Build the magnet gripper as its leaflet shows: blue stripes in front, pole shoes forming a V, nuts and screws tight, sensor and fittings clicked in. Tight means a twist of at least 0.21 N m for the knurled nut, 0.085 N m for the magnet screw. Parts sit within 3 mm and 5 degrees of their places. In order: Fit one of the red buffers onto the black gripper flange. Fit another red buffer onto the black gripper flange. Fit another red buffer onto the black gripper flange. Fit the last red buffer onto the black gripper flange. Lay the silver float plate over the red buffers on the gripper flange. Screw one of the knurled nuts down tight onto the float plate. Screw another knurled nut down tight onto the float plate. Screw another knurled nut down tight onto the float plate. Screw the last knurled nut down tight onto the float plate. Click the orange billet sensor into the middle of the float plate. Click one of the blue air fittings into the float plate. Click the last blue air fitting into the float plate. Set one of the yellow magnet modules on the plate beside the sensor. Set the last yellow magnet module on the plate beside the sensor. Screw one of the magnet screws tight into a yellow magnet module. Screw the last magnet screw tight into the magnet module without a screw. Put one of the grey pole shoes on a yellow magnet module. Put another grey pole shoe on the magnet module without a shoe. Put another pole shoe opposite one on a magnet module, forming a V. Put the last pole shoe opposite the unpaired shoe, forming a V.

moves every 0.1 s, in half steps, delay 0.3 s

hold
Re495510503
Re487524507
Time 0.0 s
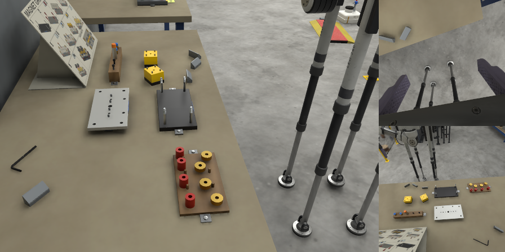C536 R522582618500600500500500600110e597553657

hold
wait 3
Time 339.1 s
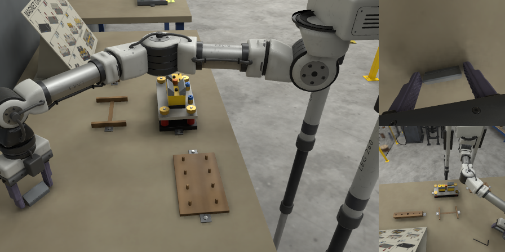C536 R413652392500600501552499586068e482590448

R500500500500500500490
R500500500500500500490
R500500500500500500490
hold
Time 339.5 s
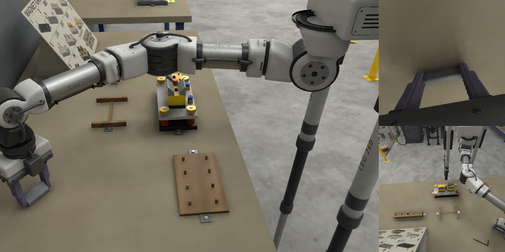C536 R413652392500600501552499585056e482590448

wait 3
R502478501
R503452505500504500500
R508426512500512500500
R518416522500524500500
R528418535500536500500
R538424549500546500500
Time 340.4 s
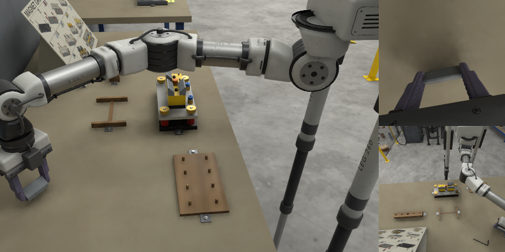C536 R413646392500600500554499584056e482588449

R548434562500556500500
R559440573498562499500
R569450589500568497500
R577456598500574497500
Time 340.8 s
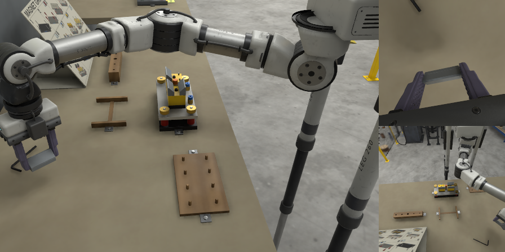C536 R419630400500600500574500567056e484580459

R582464605501578498500
R586472610501578498500e576482613
R586480613500578497500
R587486612498580499500
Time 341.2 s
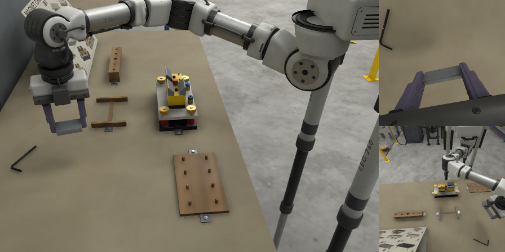C536 R433621417500600500597500525056e493573479

R587490612498580499500
R589494613501580498500
R588496614501578498500
R587498612498578499500
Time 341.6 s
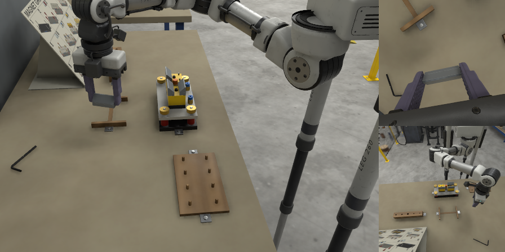C536 R450617439499600500596501471056e510569501

R587500612498580499500
R589500613498580499500
R587500612501578498500
R586500610501572498500
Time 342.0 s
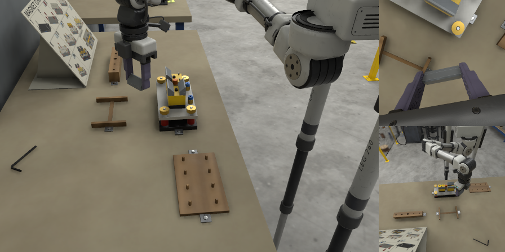C536 R468616462500600500567500426056e534566518

R576504600500556500500
R563508584500536500500
R543514555500518500500
R525514533
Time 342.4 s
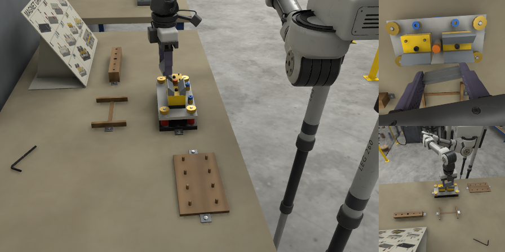C536 R485616484500600501522501402056e561564525

R510510513
R503504505
hold
hold
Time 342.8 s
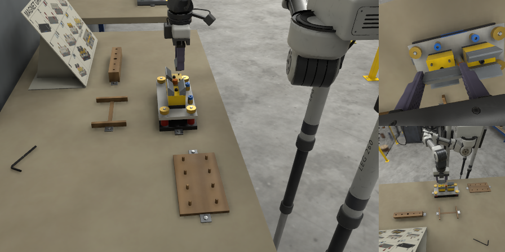C536 R493619494500600500510500401056e577566526

hold
R502518501
R503536500
R503542500
R502532501
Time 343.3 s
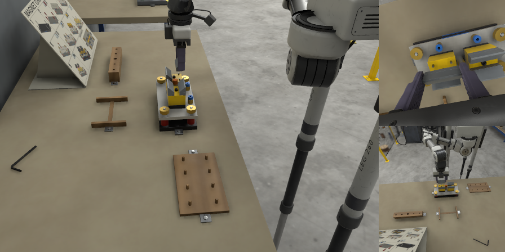C536 R494619494500600500510500401056e577567526

R500524500
R500518500
hold
R500504500
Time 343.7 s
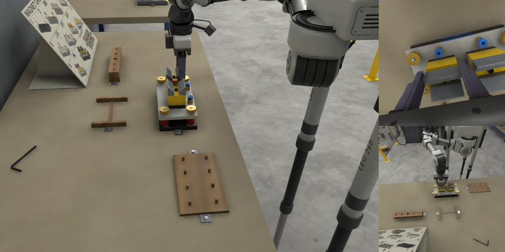C536 R494627494500600500510500401056e578570527

hold
hold
R500506500500500500510
R500506500500500500507
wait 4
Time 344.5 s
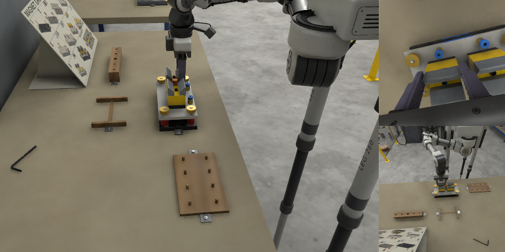C536 R494628494500600500510500401056e578571527

R500498500
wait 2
R500480500
R500456500500500500537
R500432500
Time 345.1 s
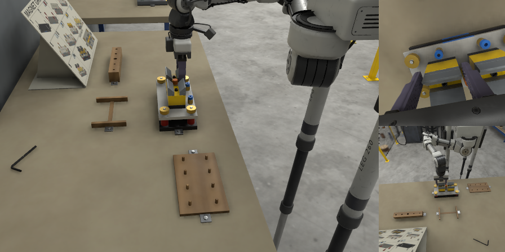C536 R494629494500600500510500401063e578571528

R500420500
R500412500
R500414500
R500430500
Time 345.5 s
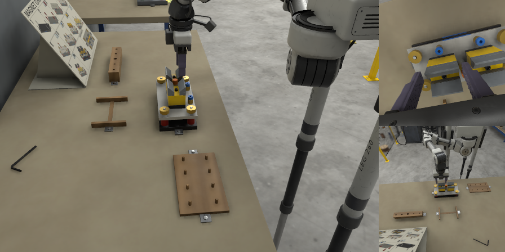C536 R494622494500600500510500401068e578568527

R500450500
R498474499
hold
R500500500
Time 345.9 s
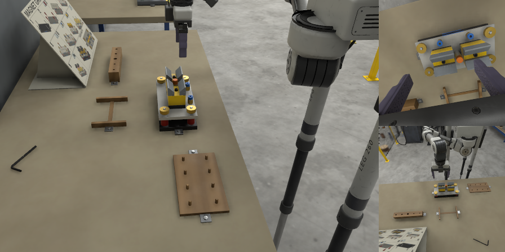C536 R494605494500600500510500401100e578560524

hold
hold
hold
hold
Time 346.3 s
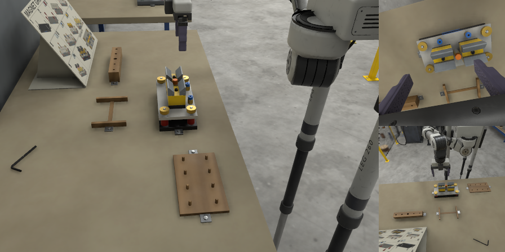C536 R494602494500600500510500401100e577559524

hold
hold
hold
hold
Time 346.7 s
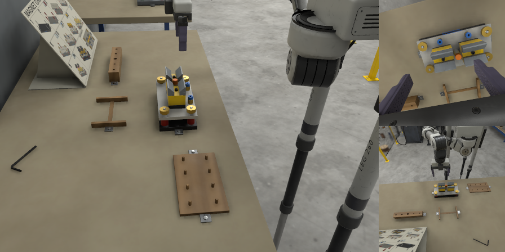C536 R494602494500600500510500401100e578559524

hold
hold
hold
hold
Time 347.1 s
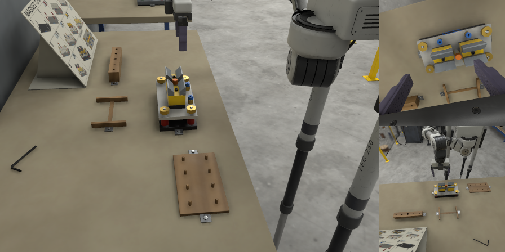C536 R494602494500600500510500401100e578559524

done
